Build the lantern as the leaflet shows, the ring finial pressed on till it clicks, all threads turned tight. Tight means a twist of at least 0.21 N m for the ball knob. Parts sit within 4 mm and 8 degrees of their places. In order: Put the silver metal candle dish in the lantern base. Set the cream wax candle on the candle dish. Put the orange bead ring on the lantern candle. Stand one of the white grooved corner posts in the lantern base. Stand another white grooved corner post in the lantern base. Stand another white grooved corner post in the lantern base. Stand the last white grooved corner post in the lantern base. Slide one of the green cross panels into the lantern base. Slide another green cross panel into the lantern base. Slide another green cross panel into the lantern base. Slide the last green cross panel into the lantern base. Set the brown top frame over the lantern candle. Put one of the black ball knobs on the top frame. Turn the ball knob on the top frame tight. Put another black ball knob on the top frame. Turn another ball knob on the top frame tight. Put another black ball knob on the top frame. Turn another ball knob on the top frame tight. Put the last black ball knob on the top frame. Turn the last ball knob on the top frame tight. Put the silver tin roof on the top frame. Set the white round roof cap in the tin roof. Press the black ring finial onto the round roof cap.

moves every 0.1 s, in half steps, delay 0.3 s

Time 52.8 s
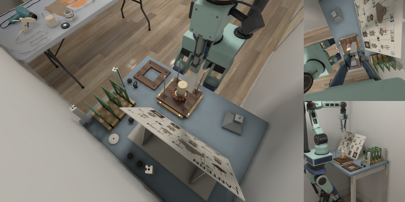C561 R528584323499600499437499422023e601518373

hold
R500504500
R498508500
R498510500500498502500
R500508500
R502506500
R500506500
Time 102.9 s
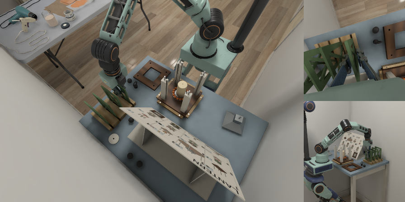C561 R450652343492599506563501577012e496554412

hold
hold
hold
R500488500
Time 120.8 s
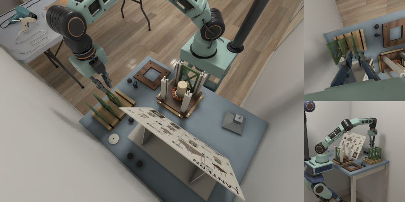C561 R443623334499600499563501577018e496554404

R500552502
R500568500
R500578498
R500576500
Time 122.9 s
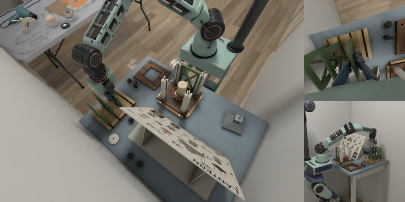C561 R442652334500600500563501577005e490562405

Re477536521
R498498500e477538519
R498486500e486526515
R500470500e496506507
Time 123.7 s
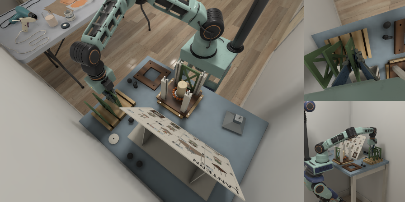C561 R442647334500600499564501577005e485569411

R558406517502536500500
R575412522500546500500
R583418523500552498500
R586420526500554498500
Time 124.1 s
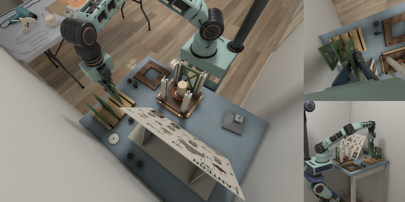C561 R448627335499600499573502568005e493558414

R586420526500554498500
R588420527500554498500
R588424527501556496500
R590428527501558496500
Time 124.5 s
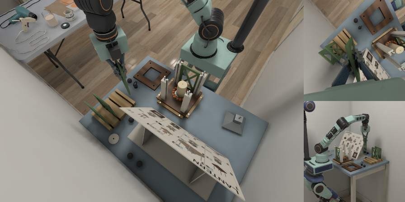C561 R464611340498600499592502540005e505546419

R594440528500560498500e601460515
R598460529500562498500e584476528
R600482529500564498500e562490543
R600500529501562496500e541502553
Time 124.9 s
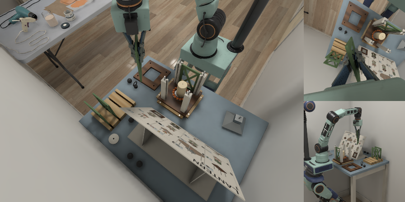C561 R486592346498600499600502493005e533531424

R584524526499552496500
R561546518499538498500
R535562510500522498500
R514568503500510498500
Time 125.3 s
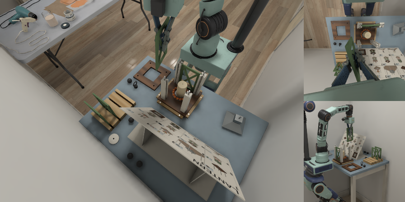C561 R507590352498600499586502449005e543530435

R502554500
R500534502e492502506
R501516502
R500504500
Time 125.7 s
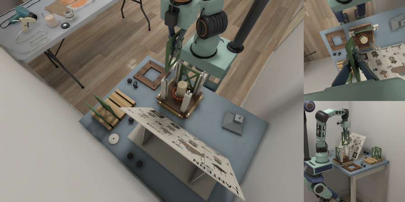C561 R514603354499600500578501437005e545531437

hold
hold
hold
hold
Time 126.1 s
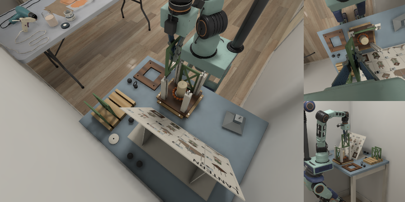C561 R514606354499600499578500437005e544531438

hold
R505506497504500511500
R510514494508500520500
R509512496
R504508499501500504500
R502504499
R507504496
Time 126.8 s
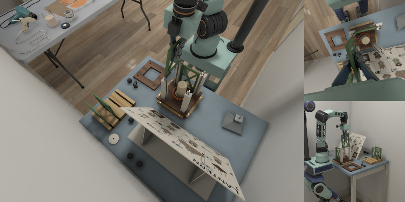C561 R516608353490599503577510437005e546530436

R504506501500502500500
R501506506498504500500
R499502506500504498500
R498502501505500497500
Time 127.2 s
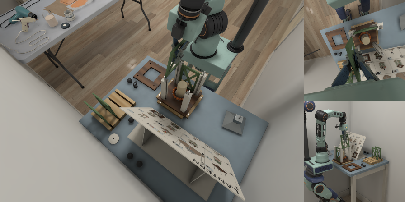C561 R516609353489599503577510437005e547530436

R501502496505494497500
R503504497502492499500
R500504498501494496500
R496506501498498491500
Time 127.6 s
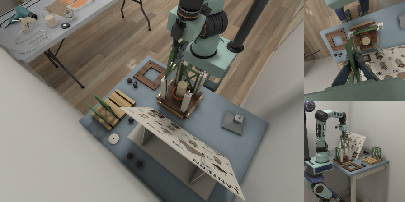C561 R516609354490599504576510436005e547530435

R491506502495500486500
R489508504493502486500
R492508500494502490500
R496508499
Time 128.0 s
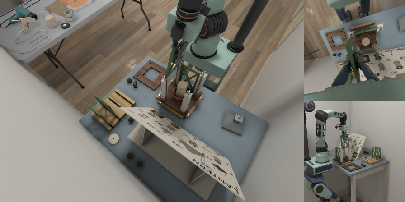C561 R516609354494600502578506438005e546530436

hold
hold
R498502500502500499500
R498498500503500497500
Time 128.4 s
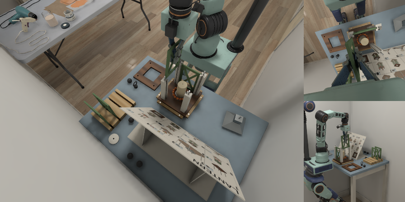C561 R515609354499600499578500438005e545531437

R499492498503500497500e494498490
R500484498503500497500
R500484500503500497500
R500490500
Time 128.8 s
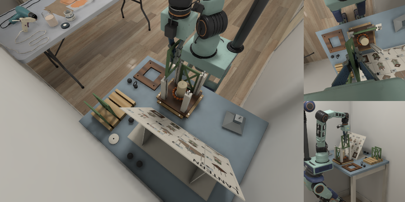C561 R514609354500600500578500437005e545530436

hold
hold
hold
hold
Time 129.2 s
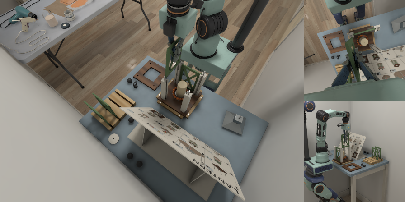C561 R514606354502600502578499438005e545530435

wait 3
R503504497511500505500
R504510493520500511500
R504512493517500508500
R502508499
R504504499
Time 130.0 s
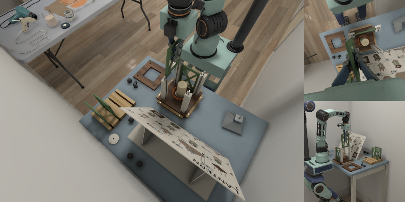C561 R514607354500600507578504437005e546529432

R505502495498498500500
R501502496500496500500
R494502499500496500500
R494502501498498501500
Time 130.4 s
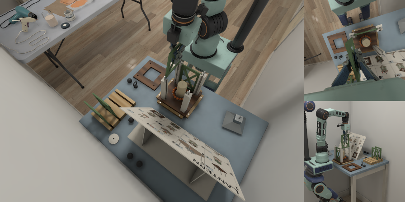C561 R516608352497599511578509438005e548527426

R500502502
R502504499497504503500
R503504497498508501500
R500504498496506499500
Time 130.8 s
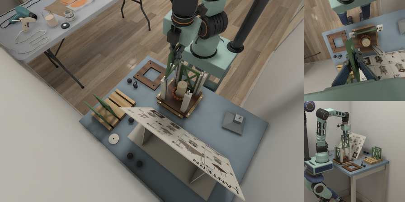C561 R515609352497599510579509440005e548527427

R499504504493502494500
R496506507490498491500
R493508511488498489500
R496508509492498492500e483512529
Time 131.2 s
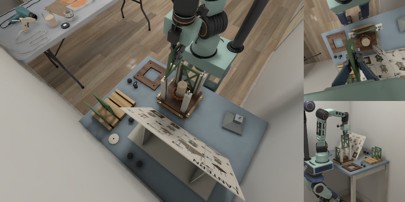C561 R515609352497600509577508437005e548527427

hold
hold
R503508503500500500500
hold
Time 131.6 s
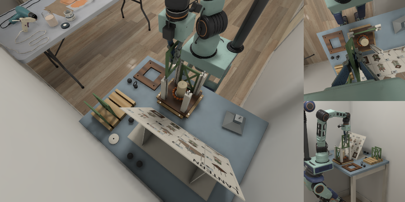C561 R514609354503600502578499438005e545529433

R503504505
R503500503
R501492502
R500486502498500501500
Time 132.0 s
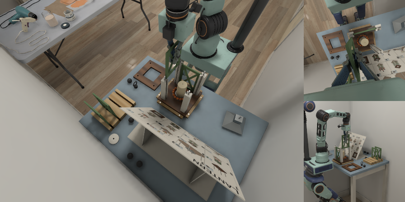C561 R514609354503600502578499438005e545529433

R500486500
R500490500
R500494498500502500500
R500498500
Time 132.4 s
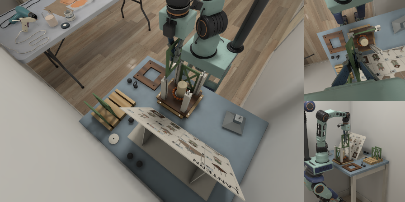C561 R514607354502600501578499438005e545530435

hold
hold
hold
hold
hold
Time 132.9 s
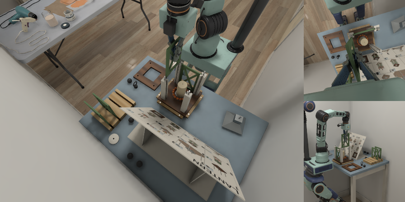C561 R514606354502600501578499437005e545530435

R503506497503500513500
R507510496505500522500
R509508496504500517500
R502506500
R502504499
R507502496
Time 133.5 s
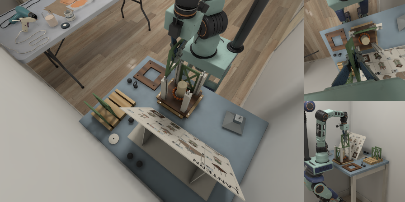C561 R516608353491600504577510437005e547529435

R506502499500502500500
R501504506500504500500
R497502505500504498500
R498502500503500497500
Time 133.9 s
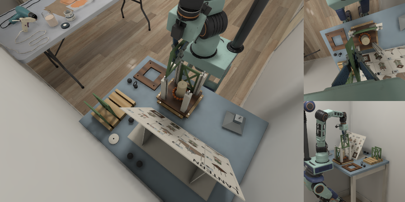C561 R516608353491599504577510437005e547529434

R501502496505494497500
R503502497502492499500
R500502500499494498500
R495502503495498495500
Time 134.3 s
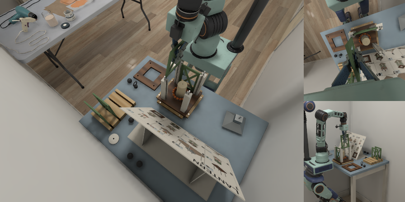C561 R516609353493600506577509437005e547529433

R491504504494504488500e487506511
R489504504493504486500
R491502502494502490500
hold
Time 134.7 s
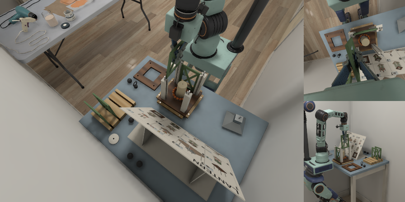C561 R515609354497600503578504438005e546530434

R500500500500500502500
hold
hold
R500514500
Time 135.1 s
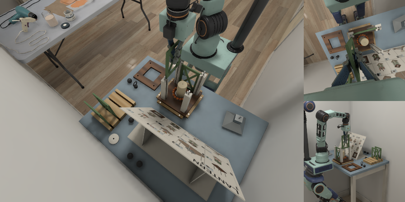C561 R514610354501600500578499437005e545530435

R500532500
R500554500
R500572500
R500582500e502492476
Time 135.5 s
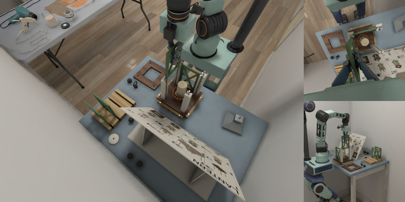C561 R514613354501600501578500437005e545530435

R500582500e501492469
R500582500e507490461
R502578500e512490449
R500566500e516490448
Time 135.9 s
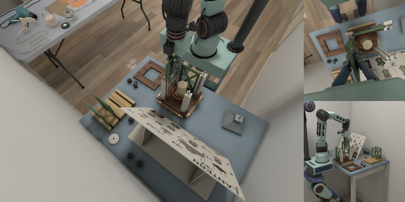C561 R514630354501600501578500437005e546528428

R500552500e517492453
R500532500e511496470
R500514500
R500504500
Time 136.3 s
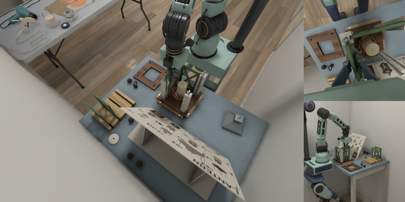C561 R514645354501600501578500437005e550526417

hold
hold
hold
R500500500500500500512
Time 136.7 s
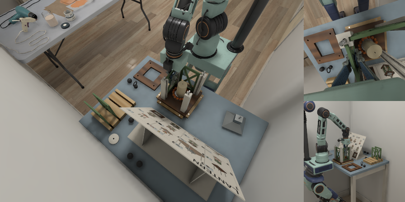C561 R514647354500600501578500437005e550525415

hold
hold
hold
hold
hold
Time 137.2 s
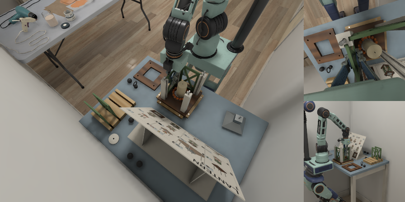C561 R514647354500600501578500437018e550525415

hold
R500488500
R500472500
R500446502
R498424501
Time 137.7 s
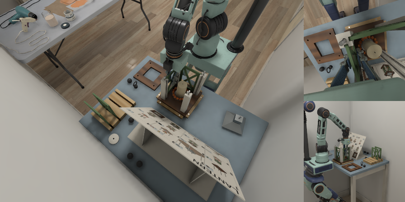C561 R514646354500600501578500437018e550526416

R494406499500498500500e482514559
R489396495502494500500e483512545
R476400490502486500500
R457414482502476499504
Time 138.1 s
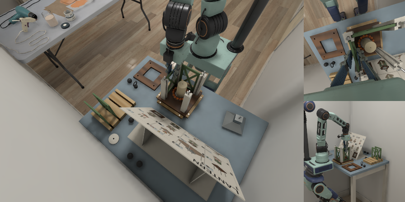C561 R514633354500600500578500438018e547527426

R435436472500462498500e490492457
R419462467500452498500e486492437
R417484466500452500500e483494432
R423496470500456502500e462504450
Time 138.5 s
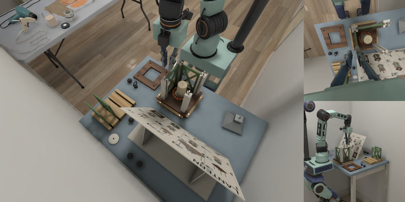C561 R504612350500600500588500453022e543528428

R423504470500456502500e418524483
R410510465498450501500e381544493
R398516460498444501500
R395518457500440502500
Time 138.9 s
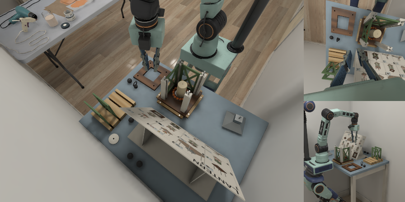C561 R487610344500600501599500486022e532530418

R395518457499440504500
R393518459498440501500
R395516459498442501500
R397520458498442501500
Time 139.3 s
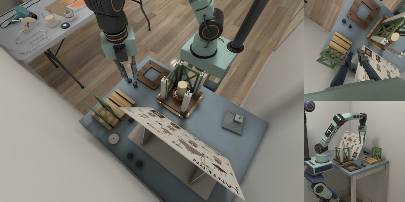C561 R464613335500600501595500530022e506545412

R406524462499446504500
R425528470499456504500
R447530480500470502500
R472526489498484501500
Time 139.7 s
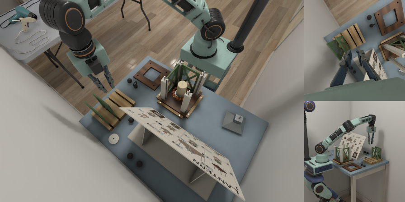C561 R442618327501600500574499567022e491561398

R489520495497494503500
R496508501499498504500
hold
hold
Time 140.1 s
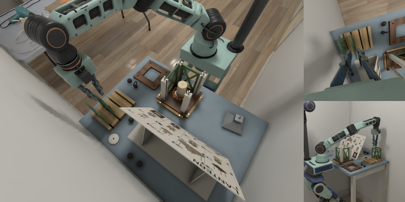C561 R435623324500600499563500577022e488568393

hold
hold
R500512498
R500528498
R500552500
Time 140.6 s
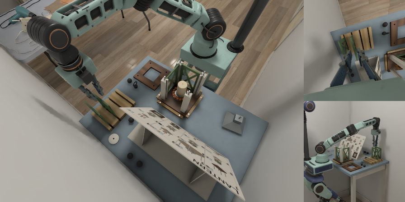C561 R435624324500600500563501578022e488568393

R500570500
R500576502
R500576500
R500568500e490518508
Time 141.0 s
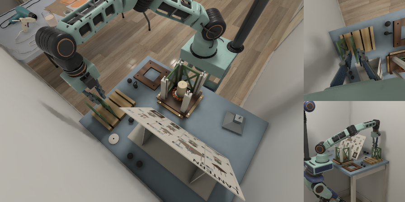C561 R435634324499600500563501578022e485571396

R500556500e492514506
R500536500e495510505
R500520500
hold
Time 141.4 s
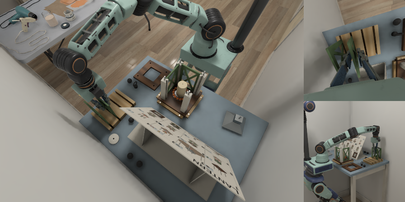C561 R435649324500600500563500578022e483575398

R500502500
hold
R500500500500500500478
hold
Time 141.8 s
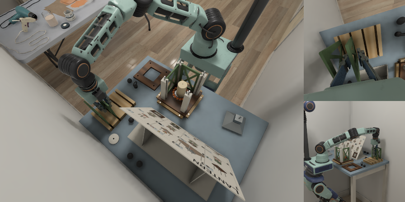C561 R435652324500600500563501577022e482576398

hold
hold
hold
hold
hold
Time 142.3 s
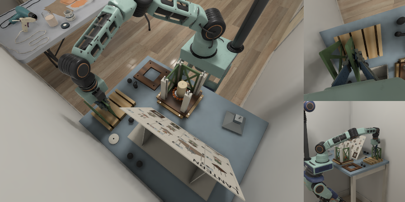C561 R435652324500600500563501577006e482576398

hold
R500486500
R500470500
R500442500
